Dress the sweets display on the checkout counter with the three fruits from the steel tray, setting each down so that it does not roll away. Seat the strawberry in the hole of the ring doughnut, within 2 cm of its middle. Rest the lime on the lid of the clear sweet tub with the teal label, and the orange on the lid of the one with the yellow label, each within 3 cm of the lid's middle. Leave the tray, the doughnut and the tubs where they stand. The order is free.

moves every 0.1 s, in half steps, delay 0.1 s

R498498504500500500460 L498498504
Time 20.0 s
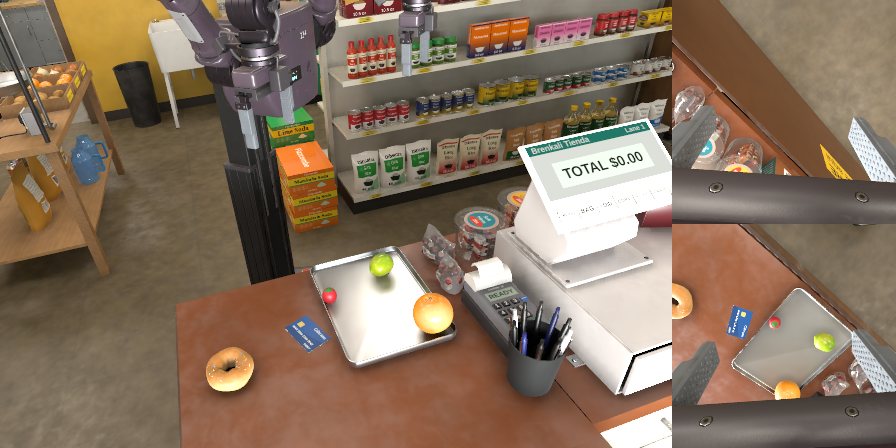C534 R467589455500600500546500589110e415522510 L545588540500600500546500589110e503519618

R500506502500500500460
R504518498500500500460e510500497
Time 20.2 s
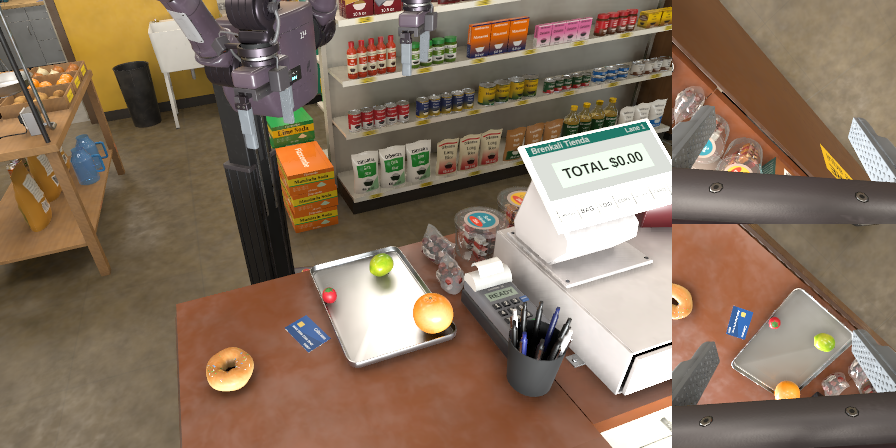C534 R467589455500600500546500589110e415522510 L545588540500600500546500589110e503519618

R504518498e510498501
R500508502500500500460e508498499
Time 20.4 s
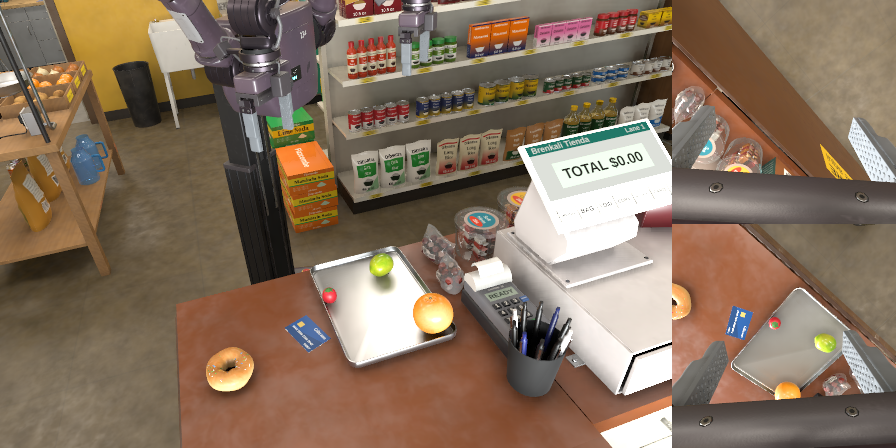C534 R467592454500600500546500589087e415522510 L545588540500600500546500589110e503519618

R498500504500500500467 L498500504
hold
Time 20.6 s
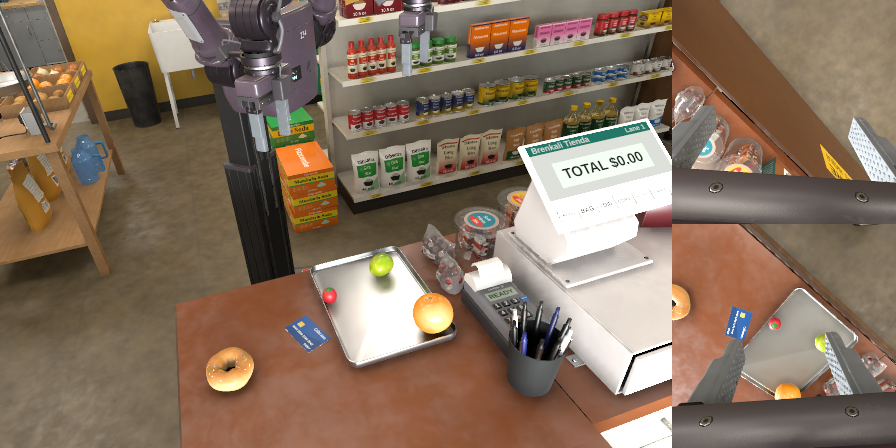C534 R467592454500600500546500589058e415522510 L545588539500600500546500589110e503519618

hold
hold
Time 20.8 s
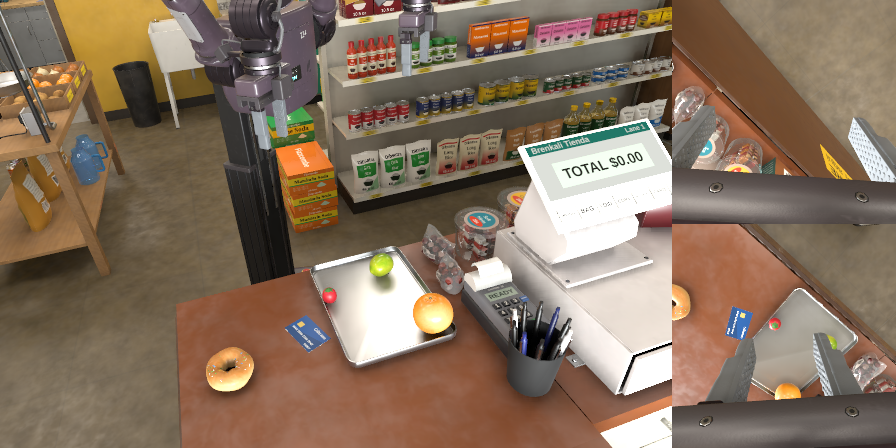C534 R467592454500600500546500589047e415521510 L545588540500600500546500589110e503519618

hold
hold
R499496506
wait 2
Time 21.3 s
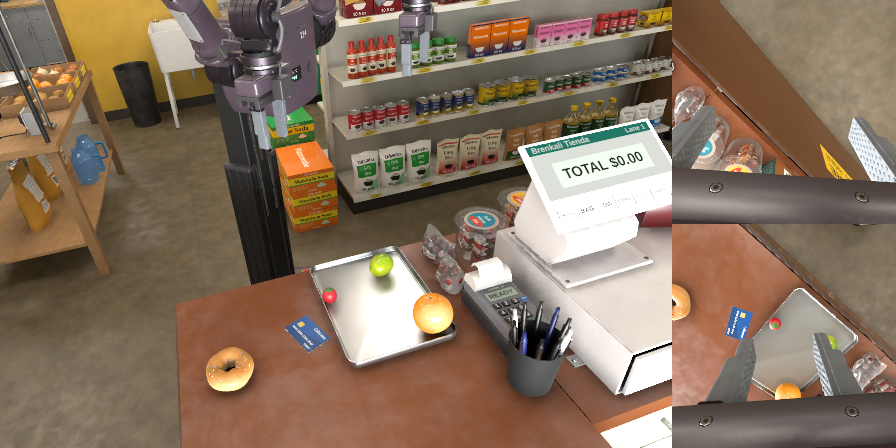C534 R467592454500600500546500589047e415521511 L545588539500600500546500589110e503519618

hold
R498498504
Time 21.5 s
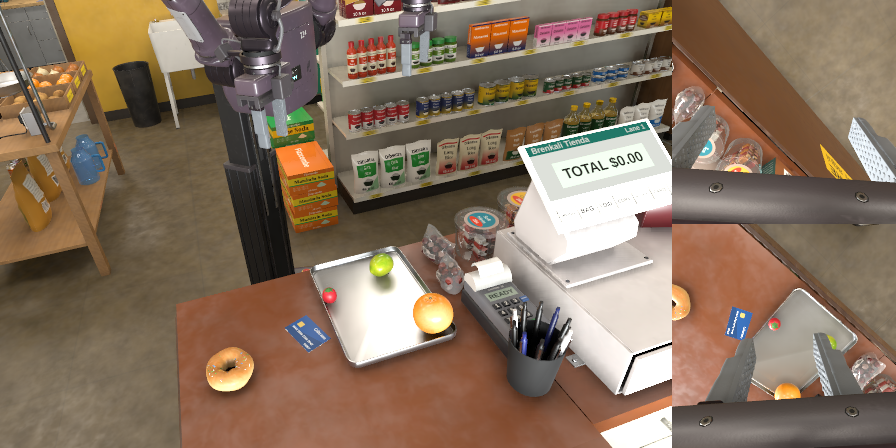C534 R467592454500600500546500589047e415521511 L545588540500600500546500589110e503519618

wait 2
R492498499498500498500
R481500488497500494500
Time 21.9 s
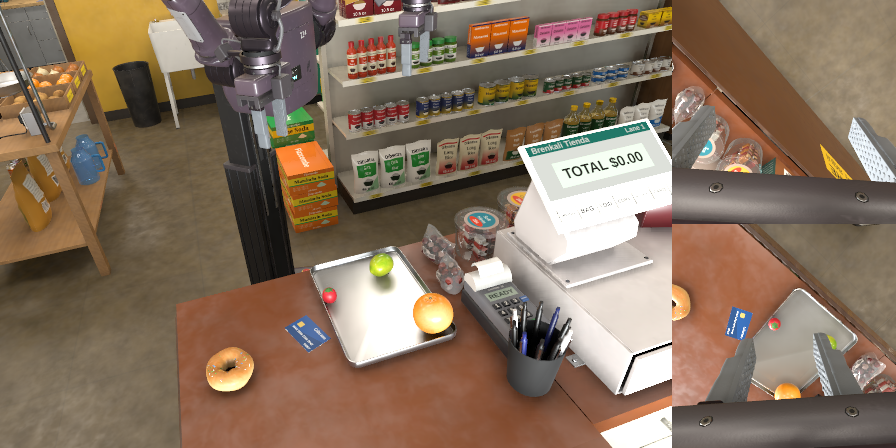C534 R467592454500600500546500589047e415521511 L545588539500600500546500589110e503519618

R469502475499502490500
R458506466499502488500e466526482
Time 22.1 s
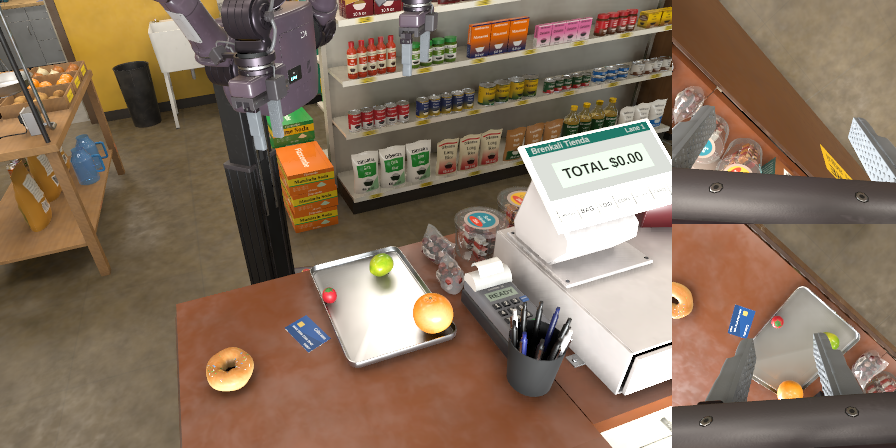C534 R465592452503600499546499589047e413522510 L545588540500600500546500589110e503519618

R447514459497502486500e455536479
R441526454496502484500e449542477
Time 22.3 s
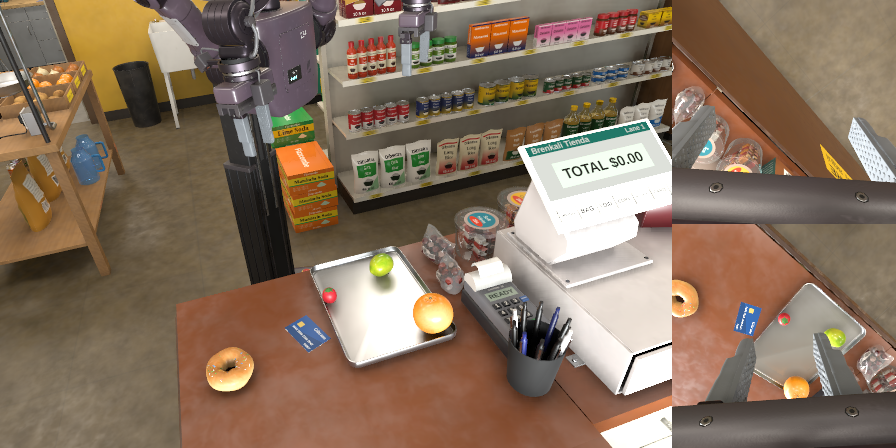C534 R460593447508600499547497588047e408525509 L545588540500600500546500589110e503519618

R437538453498500484500e447552474
R437552455498498484500e446562470
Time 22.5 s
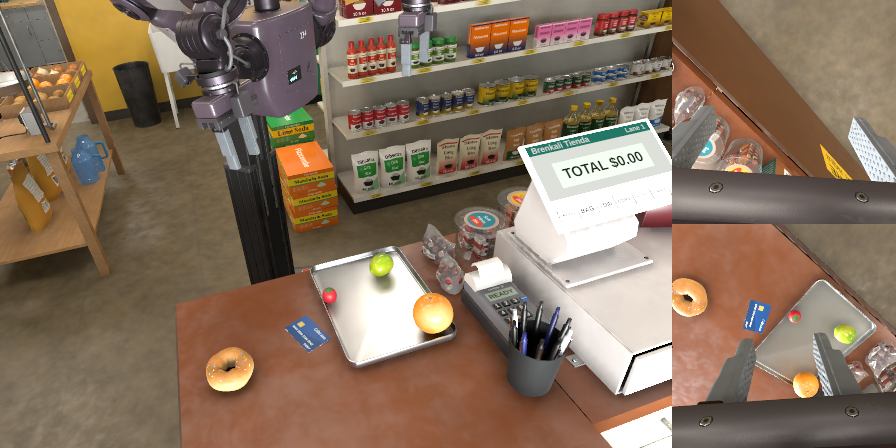C534 R453597441514599498547495588047e402529507 L545588539500600500546500589110e503519618

R443570458498496484500e450574467
R454586465500494486500e458584464
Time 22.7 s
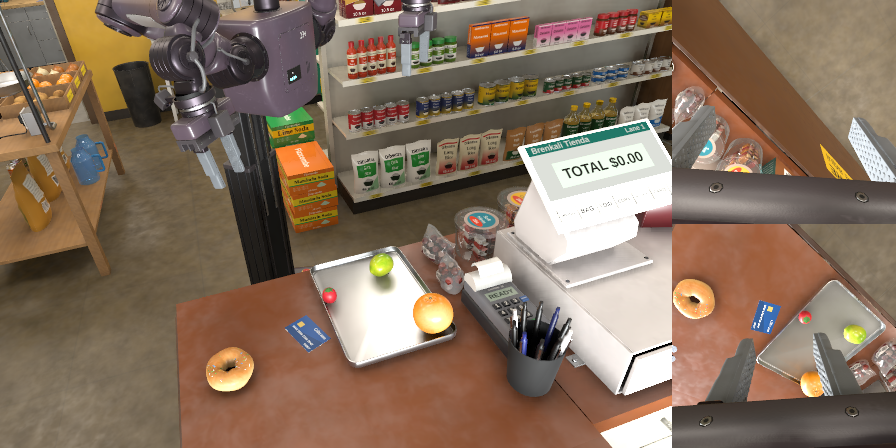C534 R446604436520598498546492589047e395536504 L545588539500600500546500589110e503519618

R469600473501490488500e470590463
R488610479501486490500e482592464
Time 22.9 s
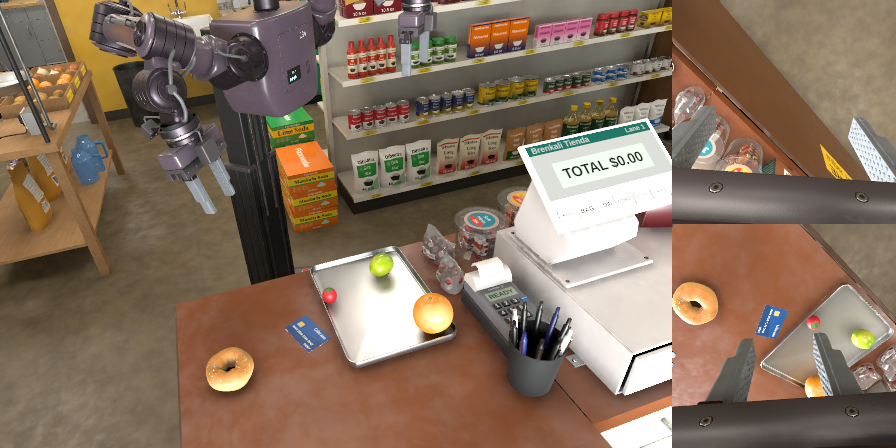C534 R442614432526597499542489590047e390546500 L545588539500600500546500589110e503519618

R509614489501480492500e498598460
R530614499501476494500e514596458
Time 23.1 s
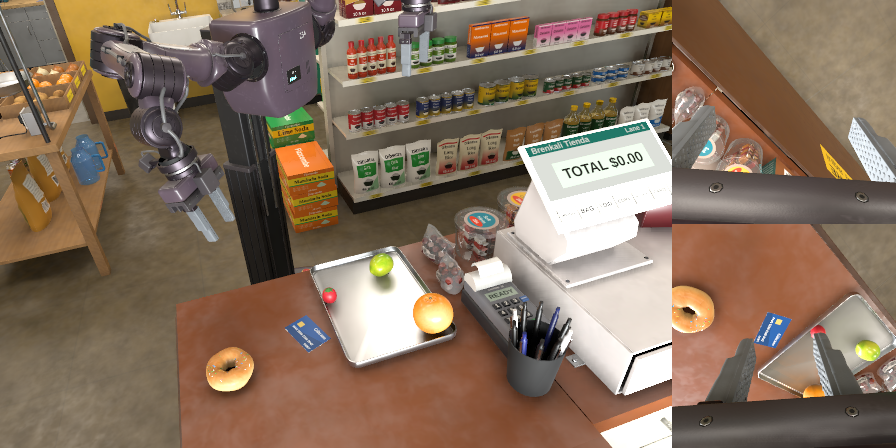C534 R441627429530595502536487592047e387556497 L545588539500600500546500589110e503519618

R551608505499472494500e526588461
R566596511498468496500e540582461
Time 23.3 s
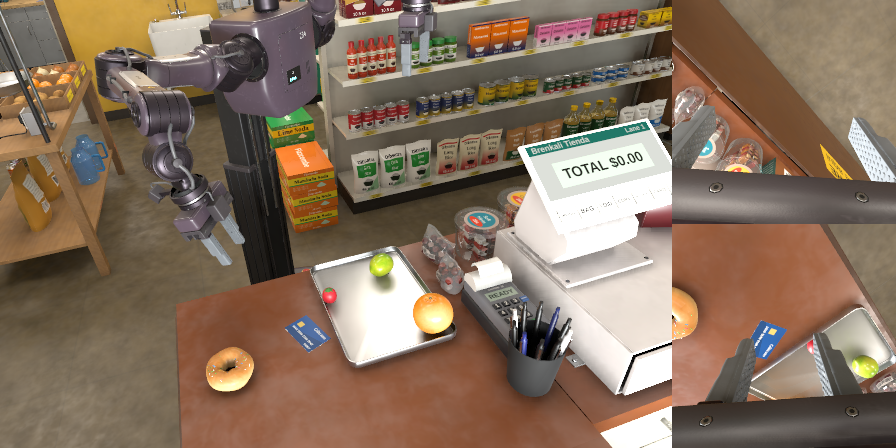C534 R445640429532595506526485595047e388566492 L545588539500600500546500589110e503519618

R578584516494466499500e552572464
R584570517492466501500e559564468
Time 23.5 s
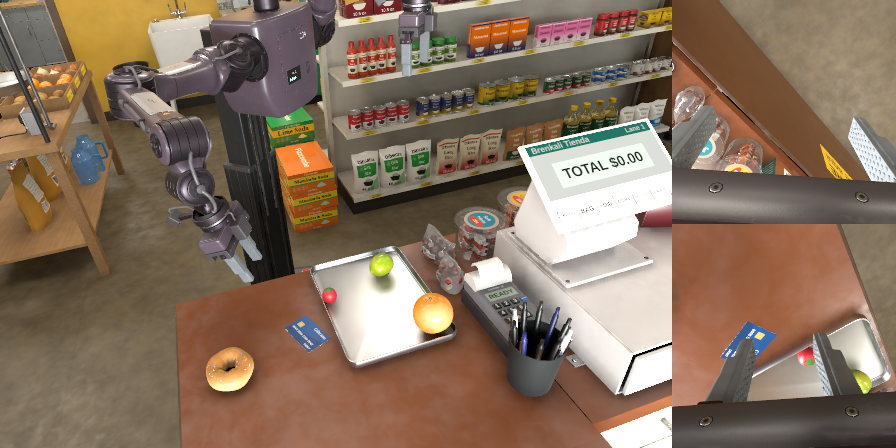C534 R454651430532594509513486598047e392575488 L545588539500600500546500589110e503519618

R584552515490466501500e565552471 Le501504492
R580538516490466501500e564538475
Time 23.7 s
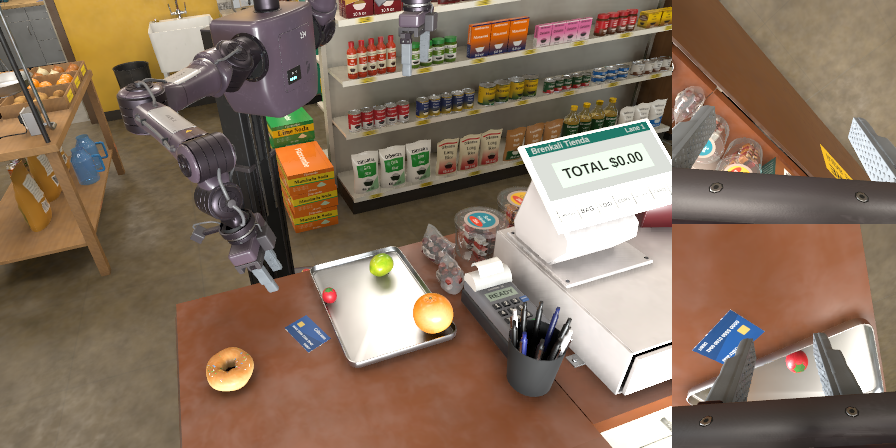C534 R463658431530595510500489599047e398581485 L545588539500600500546500589110e503519618

R576522512488468501500e560526481
R564516511488472503500e558516482
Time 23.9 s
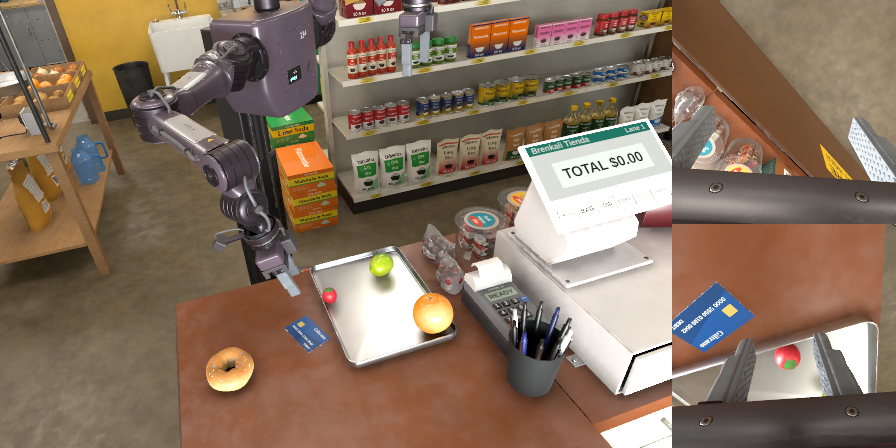C534 R472662432529595510487493599047e405585483 L545588539500600500546500589110e503519618

R553508510490478503500
R541502508492484503500
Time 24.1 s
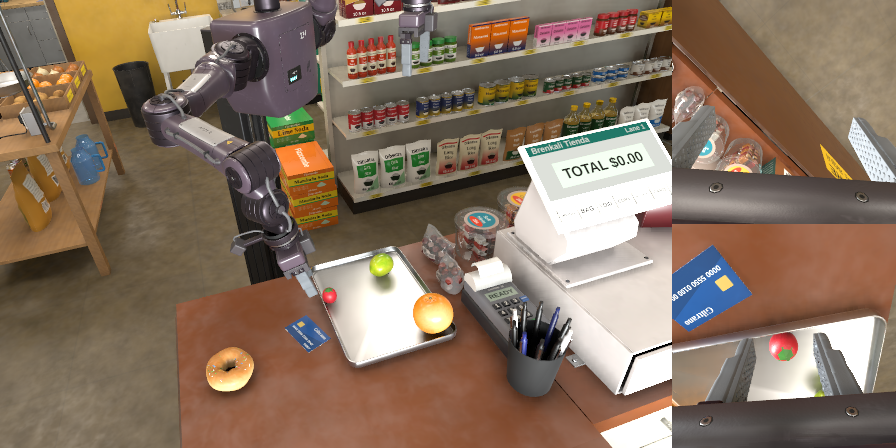C534 R479664433526596509477497597047e410587481 L545588539500600500546500589110e503519618

R527500505494490501500
R515498504496494500500
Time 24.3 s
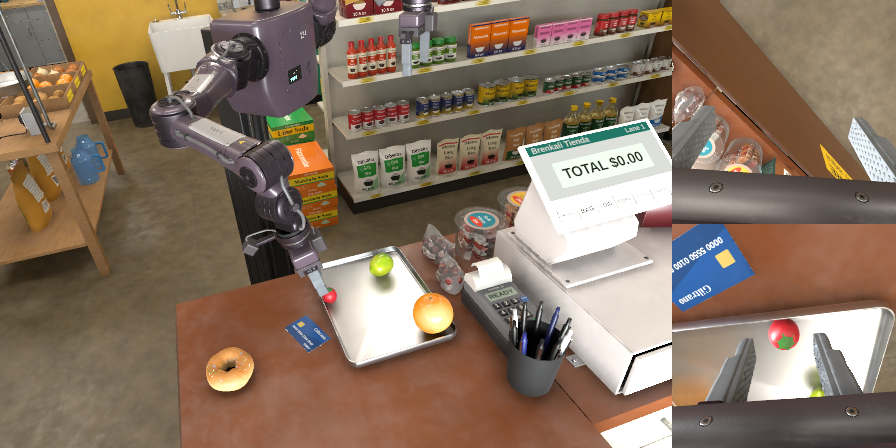C534 R484664434525597508472499596047e414588480 L545588540500600500546500589110e503519618

hold
hold
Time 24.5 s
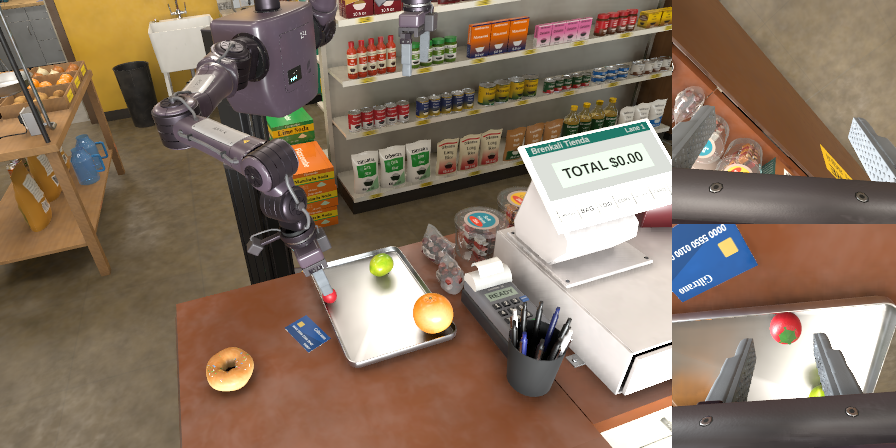C534 R485664434524597508470500595047e416588480 L545588539500600500546500589110e503519618

hold
hold
R501510506500500500497
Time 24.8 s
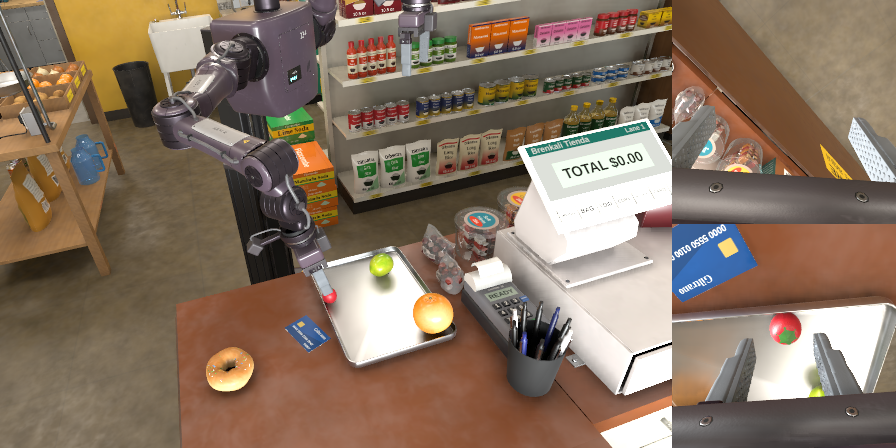C534 R485664434524597508470500595047e416588480 L545588539500600500546500589110e503519618

R505522508500500500496
R507532507
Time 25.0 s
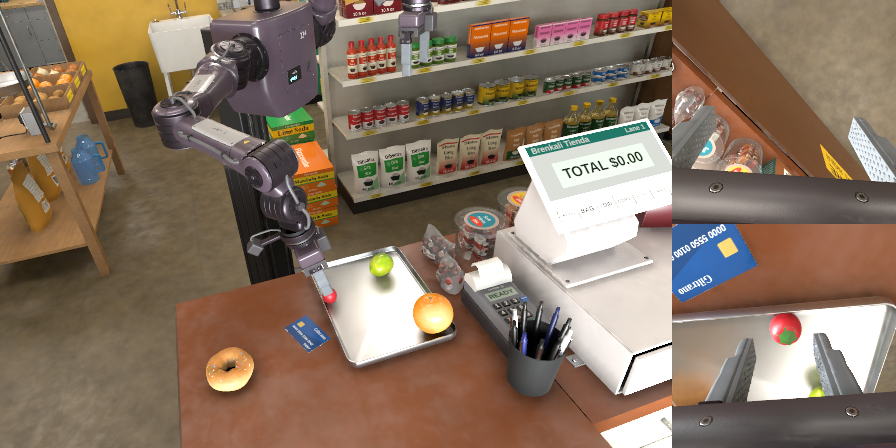C534 R485665434524597508470500595047e416589480 L545588540500600500546500589110e503519618

R507536505500500498497
R507532505
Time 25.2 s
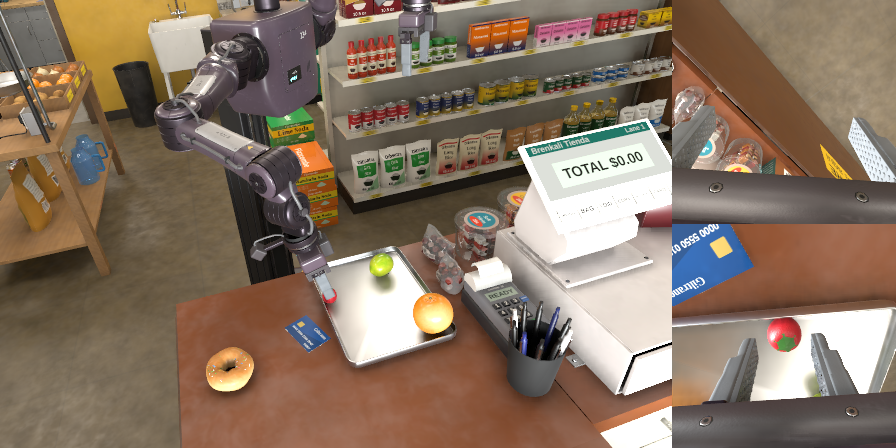C534 R486669434524597508470500595043e417590480 L545588540500600500546500589110e503519618

R505522506500500500497
R503510506
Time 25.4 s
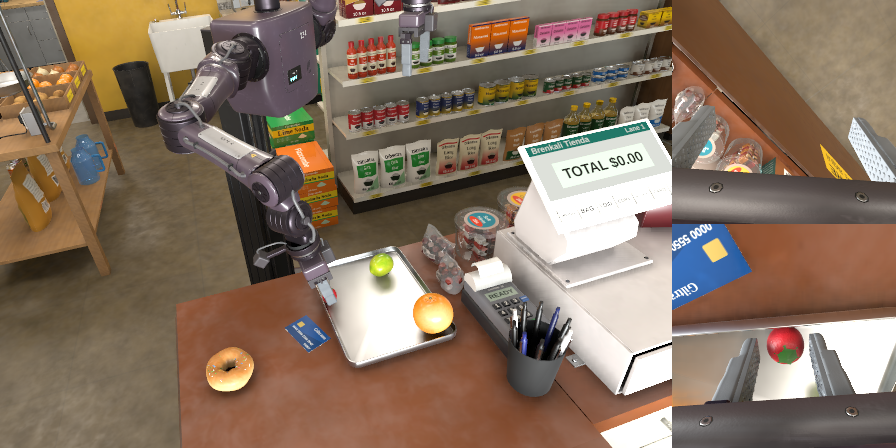C534 R487673434525597508470500595040e417591480 L545588539500600500546500589110e503519618

R500500504498500500497
hold
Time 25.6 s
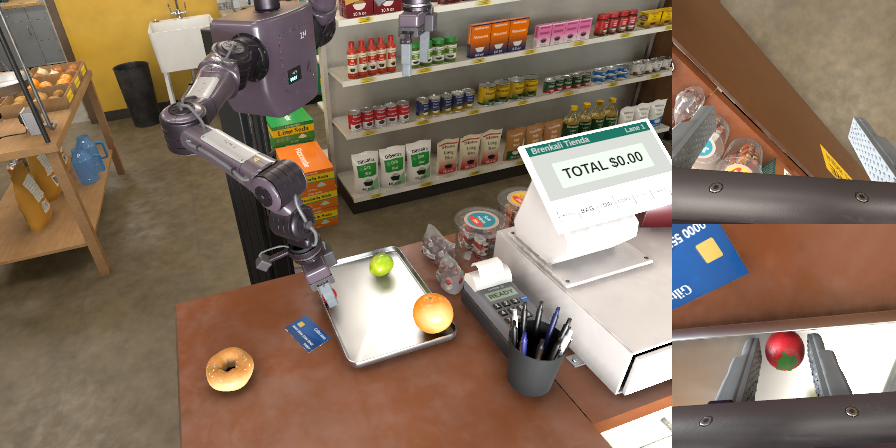C534 R487674435525597508470499595037e418592480 L545588539500600500546500589110e503519618

R498498504500500500497
R498498504
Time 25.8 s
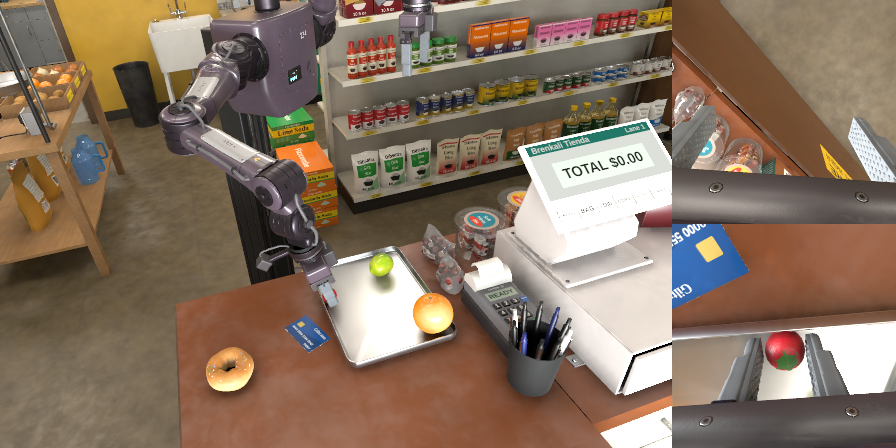C534 R487674435524597508470500595034e418592480 L545588540500600500546500589110e503519618

R498498504500500500497
hold
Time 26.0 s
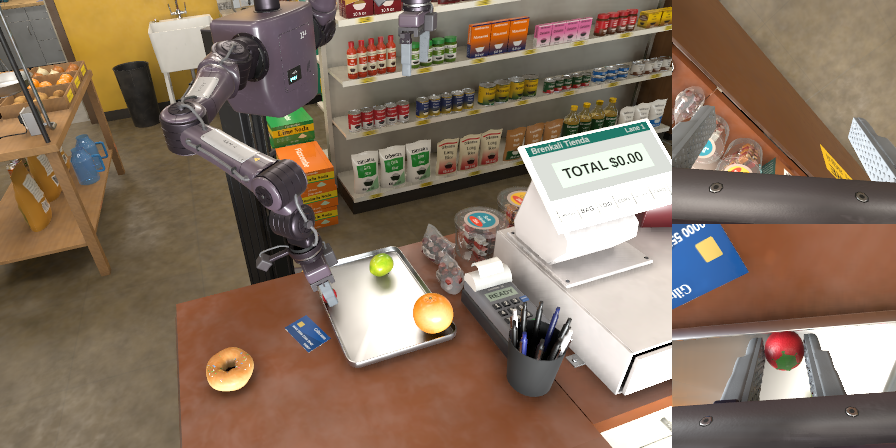C534 R487674435524597508470500595032e418592480 L545588540500600500546500589110e503519618

hold
hold
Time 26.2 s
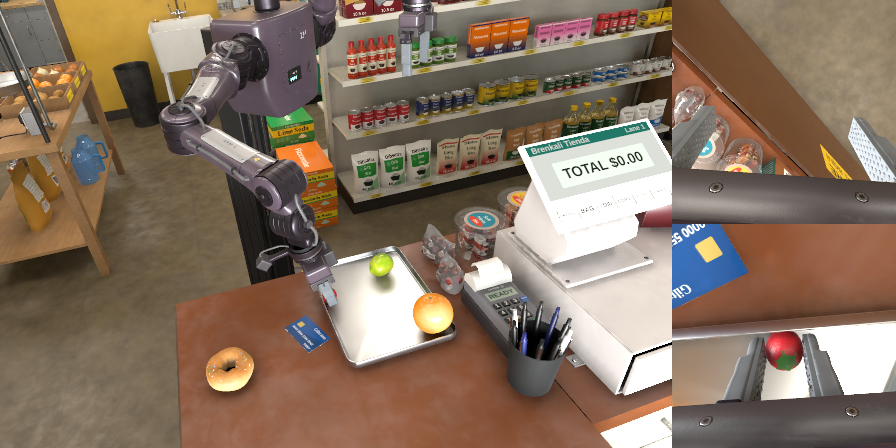C534 R487674435524597508470500595029e418592480 L545588539500600500546500589110e503519618

R498486502500506500500
R498472502500512500500
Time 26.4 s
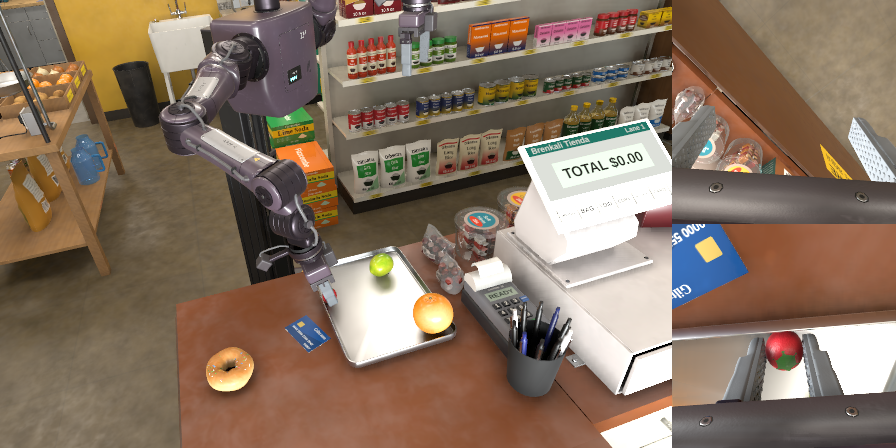C534 R487674435524597508470500596029e418592480 L545588539500600500546500589110e503519618

R494456497500520500500
R487446489500530500500
